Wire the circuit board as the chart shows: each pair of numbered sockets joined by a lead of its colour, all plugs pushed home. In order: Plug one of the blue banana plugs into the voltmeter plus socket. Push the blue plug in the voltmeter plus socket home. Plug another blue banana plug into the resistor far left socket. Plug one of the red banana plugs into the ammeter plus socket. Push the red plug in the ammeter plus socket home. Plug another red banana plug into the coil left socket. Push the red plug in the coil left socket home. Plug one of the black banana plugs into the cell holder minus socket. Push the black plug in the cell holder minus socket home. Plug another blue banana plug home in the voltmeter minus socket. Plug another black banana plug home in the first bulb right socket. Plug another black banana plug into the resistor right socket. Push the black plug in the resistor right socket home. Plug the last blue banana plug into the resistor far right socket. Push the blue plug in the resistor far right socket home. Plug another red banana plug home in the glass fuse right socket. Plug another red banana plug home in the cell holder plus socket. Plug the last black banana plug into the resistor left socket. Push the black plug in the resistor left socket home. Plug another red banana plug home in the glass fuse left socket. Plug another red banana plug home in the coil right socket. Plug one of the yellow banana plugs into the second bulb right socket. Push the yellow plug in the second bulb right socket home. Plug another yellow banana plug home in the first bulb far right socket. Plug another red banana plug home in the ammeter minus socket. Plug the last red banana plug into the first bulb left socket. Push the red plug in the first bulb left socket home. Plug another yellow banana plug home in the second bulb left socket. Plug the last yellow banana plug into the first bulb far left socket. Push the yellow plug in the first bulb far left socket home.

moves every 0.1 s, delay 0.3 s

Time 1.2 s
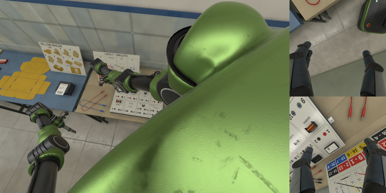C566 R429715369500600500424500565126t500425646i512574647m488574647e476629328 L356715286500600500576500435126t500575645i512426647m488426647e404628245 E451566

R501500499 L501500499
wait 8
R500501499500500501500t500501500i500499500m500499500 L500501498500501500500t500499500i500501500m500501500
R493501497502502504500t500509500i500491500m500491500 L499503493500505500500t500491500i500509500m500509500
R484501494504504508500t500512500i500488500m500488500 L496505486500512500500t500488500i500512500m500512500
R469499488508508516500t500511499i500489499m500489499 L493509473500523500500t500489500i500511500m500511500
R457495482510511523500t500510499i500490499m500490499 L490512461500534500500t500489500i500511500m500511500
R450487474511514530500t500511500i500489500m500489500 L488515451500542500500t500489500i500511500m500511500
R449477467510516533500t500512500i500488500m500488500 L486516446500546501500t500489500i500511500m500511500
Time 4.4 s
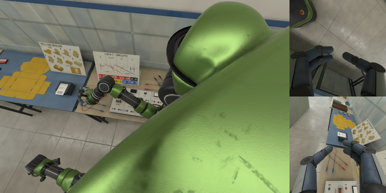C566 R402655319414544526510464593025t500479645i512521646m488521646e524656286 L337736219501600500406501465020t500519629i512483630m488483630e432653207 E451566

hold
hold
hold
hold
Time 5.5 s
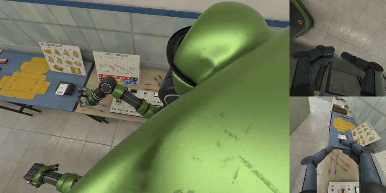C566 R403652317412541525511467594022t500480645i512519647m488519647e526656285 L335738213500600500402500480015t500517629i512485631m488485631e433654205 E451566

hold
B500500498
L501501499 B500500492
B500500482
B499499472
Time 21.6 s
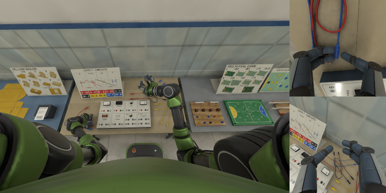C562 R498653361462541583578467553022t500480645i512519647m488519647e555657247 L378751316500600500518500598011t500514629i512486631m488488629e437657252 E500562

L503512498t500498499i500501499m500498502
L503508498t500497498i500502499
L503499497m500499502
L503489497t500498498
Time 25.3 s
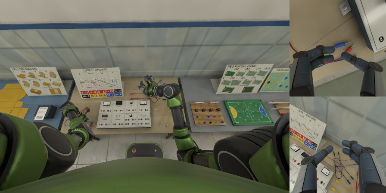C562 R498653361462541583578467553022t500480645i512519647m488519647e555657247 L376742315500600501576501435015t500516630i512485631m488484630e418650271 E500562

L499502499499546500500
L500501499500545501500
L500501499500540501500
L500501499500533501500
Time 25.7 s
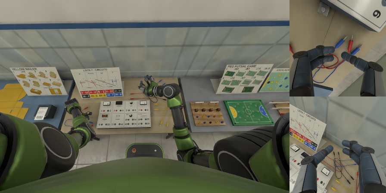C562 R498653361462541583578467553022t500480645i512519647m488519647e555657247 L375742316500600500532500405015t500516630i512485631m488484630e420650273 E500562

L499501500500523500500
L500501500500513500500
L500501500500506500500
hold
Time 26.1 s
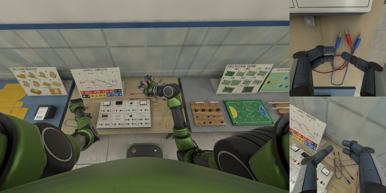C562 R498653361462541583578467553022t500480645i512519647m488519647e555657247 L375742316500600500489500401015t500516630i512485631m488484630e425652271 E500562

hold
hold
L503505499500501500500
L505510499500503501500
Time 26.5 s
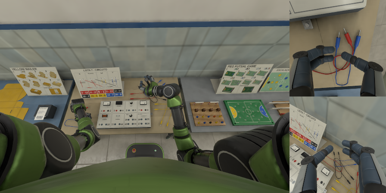C562 R498653361462541583578467553022t500480645i512519647m488519647e555657247 L375743316500600500481500402015t500516630i512485631m488484630e426652270 E500562

L508517498500505501500
L510523498500506501500
L509525499500505500500
L506524499t500496500i500504500m500504500
L502520500t500495500i500505500m500505500
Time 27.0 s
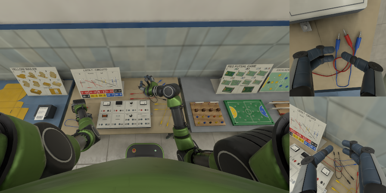C562 R498653361462541583578467553022t500480645i512519647m488519647e555657247 L376745316500600500478500402015t500516630i512485631m488484630e427652270 E500562

L501515499t500495500i500505500m500505500
L501510500t500500501i500501500m500502500
Lt500499500i500502499m500501499
L501508499t500496498i500503498m500503498
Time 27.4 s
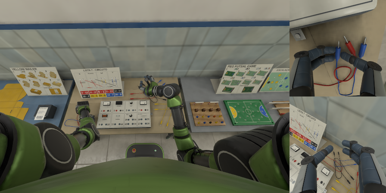C562 R498653361462541583578467553022t500480645i512519647m488519647e555657247 L378752315500600500474500403011t500515630i512486631m488486630e425651273 E500562

L501505499t500494498i500505498m500504498
L501496499
L501486499t500495499
L501474499
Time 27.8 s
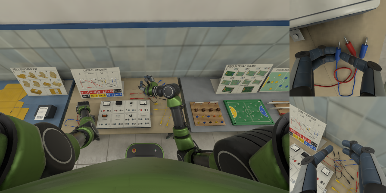C562 R498653361462541583578467553022t500480645i512519647m488519647e555657247 L378753316499600500474500403007t500512627i512488630m488488630e424651275 E500562

L501465499
L501469499
L501478499
L500488499
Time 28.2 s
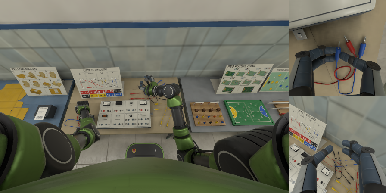C562 R498653361462541583578467553022t500480645i512519647m488519647e555657247 L379750315500600500474500403007t500512628i512488630m488488630e427652271 E500562

hold
hold
hold
hold
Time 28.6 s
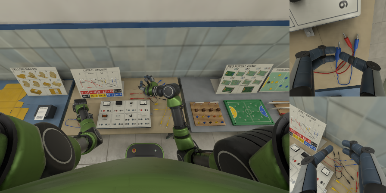C562 R498653361462541583578467553022t500480645i512519647m488519647e555657247 L379741315500600500474500403007t500512628i512488630m488488630e430654267 E500562

hold
hold
hold
hold
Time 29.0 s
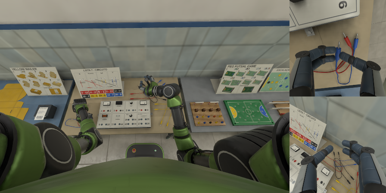C562 R498653361462541583578467553022t500480645i512519647m488519647e555657247 L378741315500600500474500403007t500512628i512488630m488488630e430654267 E500562

hold
hold
hold
R499501499500499500500 L501500500
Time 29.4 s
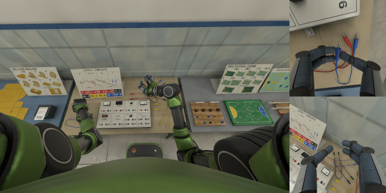C562 R498653361462541583578467553022t500480645i512519647m488519647e555657247 L378741315500600500474500403007t500512628i512488630m488488630e430654267 E500562

R494504497501495500500 L501497504
R487509494502489499500 L503491510
R475516489505478499500 L505482520500501500500
R463524485507469498500 L507474527501503500500
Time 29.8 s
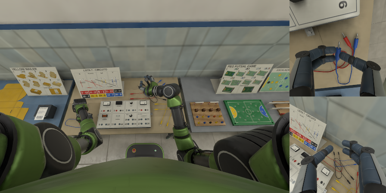C562 R498653361461541583578467553022t500480645i512519647m488519647e555657247 L378741315500600500474500403007t500512628i512488630m488488630e430654267 E500562

R454529482508461498500 L511470528502508499500
R448532481509456497500 L516469524503516498500
R445533480509454497500 L522469515505526497500
R443532479509453497500 L527471506507535496500
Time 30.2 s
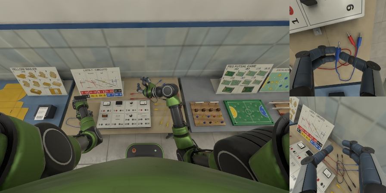C562 R491657358447539575566463566022t500480645i512519647m488519647e555657249 L380736321500600500473500404007t500512628i512488630m488488630e430653269 E500562

R443532480509453497500 L530472499509542495500
R443532480509453497500 L531473496510545495500
R445531480509454497500 L531473495510546495500
R446530481509456497500 L532474495510546495500t500494497i500505497
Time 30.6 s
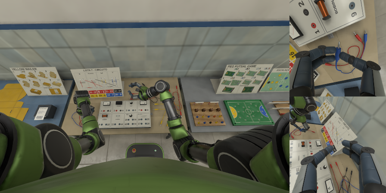C562 R473668351418535545526453584022t500480645i512519647m488519647e550656260 L386726327503600505451505413007t500512628i512488630m488488630e434655265 E500562

R450527483508460497500 L531474496510547495500
R454525484507464497500 L532474496510547494500
R459522484506468497500 L531474496510547494500
R464520484506473497500 L532473496510546494500
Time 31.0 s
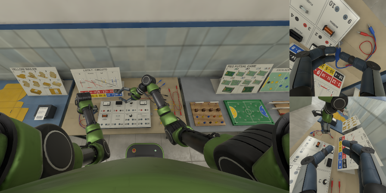C562 R454678344406535502481444581022t500480645i512519647m488519647e540650279 L396716327513598511416517449006t500511628i512488630m488488630e442657252 E500562

R469516484505480498500 L531473496510546495500
R475513484503486498500 L531473496510546495500
R482509487 L531474496510546495500
R489506491 L531475496510545494500
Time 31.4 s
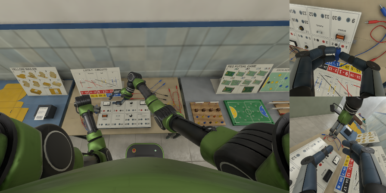C562 R441685339411537472454440565022t500480645i512519647m488519647e525638295 L406709326524596512403525494006t500511628i512488630m488488630e447657242 E500562

R495504495 L527478497509540495500
L522482498507532496500
L515488498505521497500
L509494498503512498500
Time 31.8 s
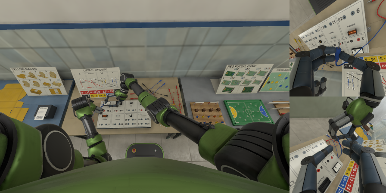C562 R433689334418540460443439555022t500480645i512519647m488519647e517631299 L417699325536593505419528551006t500511628i512488630m488488630e450657237 E500562

L504497498
hold
hold
hold
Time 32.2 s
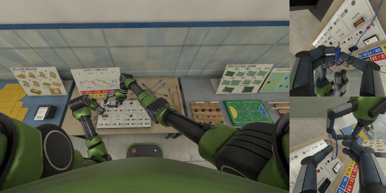C562 R432689334418540460443439555022t500480645i512519647m488519647e517631299 L423694324540592500437527573006t500511628i512488630m488488630e450657236 E500562

hold
hold
R498501496
R495503493501500501500
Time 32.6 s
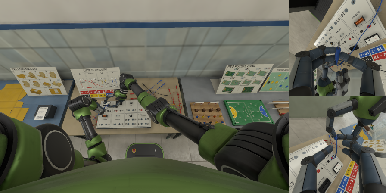C562 R432689334418540460443439555022t500480645i512519647m488519647e517631299 L423694324540592500440527575006t500511628i512488630m488488630e450657236 E500562

R490505488
R487506485t500504500i500496500m500496500
R486506486501500500500i500495500m500495500
R488505488t500505500i500495500m500495500
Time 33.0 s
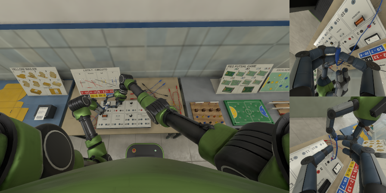C562 R431690332418540460443438555022t500480645i512519647m488519647e517631299 L423694324540592500439527575006t500511628i512488630m488488630e450657236 E500562

R492504491t500505500i500495500m500495500
Rt500505500i500496500m500496500
Rt500507497i500494498m500494498
Rt500501500i500498500m500498500
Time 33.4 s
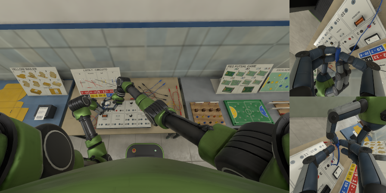C562 R427692328418540460443438554013t500484645i512514647m488514647e515632297 L423694324540592500439527575006t500511628i512488630m488488630e450657236 E500562

Rt500505498i500495498m500496498
Rt500509497i500491497m500494498 Lt500496497i500504498m500503499
Rt500511495i500490496m500492497 Lt500499499i500501499m500501499
Rt500509496m500495498 Lt500501500i500499500m500499500
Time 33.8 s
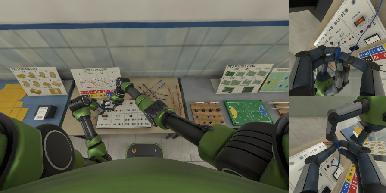C562 R426692328417540460444438554006t500488645i512513647m488510646e515632296 L423694324540592500439527575006t500511628i512488630m488488630e450657236 E500562

Rt500507497i500491497m500498499 Lt500502500i500498500m500497500
Rt500502500i500494498m500503501 Lt500503500i500497500m500496500
Rt500499501i500496499m500505502 Lt500504500i500496500m500495500
Lt500506500i500495500m500496500
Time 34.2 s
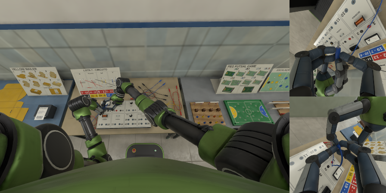C562 R426692328417540460444438554000t500491644i512513646m488503643e515632296 L423694324540591500439527575009t500513629i512487631m488487630e450657236 E500562

hold
Lt500503501
hold
Rt500503499i500495499
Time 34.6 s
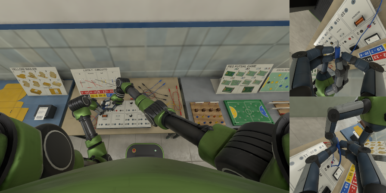C562 R426692328417540460444438554003t500489645i512512647m488507645e515632296 L423694324540592500439527575017t500517629i512484631m488483630e450657236 E500562

Rt500507497i500492497m500497499 L500500499
R502500501t500512494i500489495m500493497 L498497499
R505500503501500500500i500488495m500493497 L495492498
R509501505502499500500 L492487498500498498500t500496500i500503500m500503501
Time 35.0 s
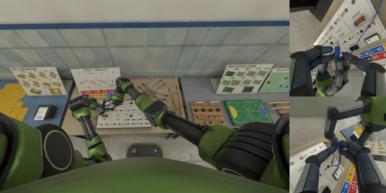C562 R426692328418540460444438554004t500489645i512512647m488508645e515632296 L423694324540592500439527575022t500520630i512481631m488482630e450657236 E500562

R518508507508495501500t500509496i500486494 L493486500500492495500t500498499i500502500m500501500
R526517508515490502500 L496487504501485490500t500497500i500503500m500502500
R537530508525485503500t500508497 L502492511501476484500t500498499i500502499m500502499
R544541506531480503500 L506497516502469479500t500500501i500501500m500500501
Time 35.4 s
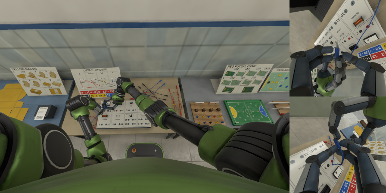C562 R428692329418541460443437553000t500492643i512512647m488502643e515632296 L422691324541591500439527574019t500518630i512483631m488483631e450657237 E500562

R546545505534479503500t500510496i500485494m500497499 L507500520501464476500t500499500m500501500
R542542504532480503500t500513494i500483493m500495498 L505501522501461475500
R532532503525484502500t500516492i500480491m500493497 L501500523501460474500
R521522501517489501500t500518490i500478489m500491495 L497501523501460474500
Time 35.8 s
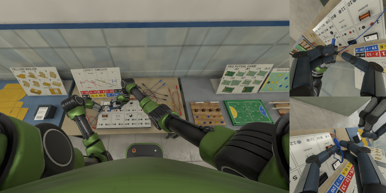C562 R439702332423549459439425524000t500492644i512512647m488502643e520637293 L422688328555582515427539557016t500517629i512484630m488484631e449657239 E500562

R511512501t500516491i500478490m500493496 L492501523500460474500
R505506500t500512494i500484494m500497499 L487502522499460474500
R502502500502500500500t500509496i500487495m500500501 L483502521499459474500t500501500
L480503519499459474500
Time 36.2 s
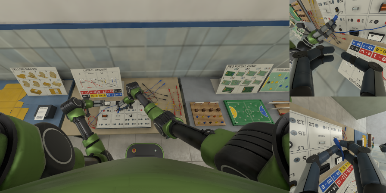C562 R449712333429558460440421492000t500493643i512513647m488500642e527643287 L423688337564564543424560523015t500516629i512484630m488484630e449657239 E500562

Rm500499499 L477504517499459474500
L473505514498459474500
L470508511498460474500
L467510508497460475500
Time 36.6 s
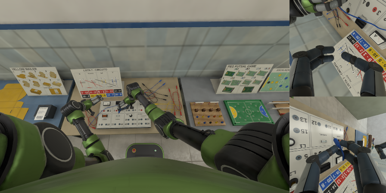C562 R450713333429559461440421490000t500493643i512513647m488501643e528644285 L418688343556549566439579494015t500517629i512484630m488484630e450657240 E500562

L466513505497460475500
L465514502497460474500
L464517497496459474500
L464519494496460474500
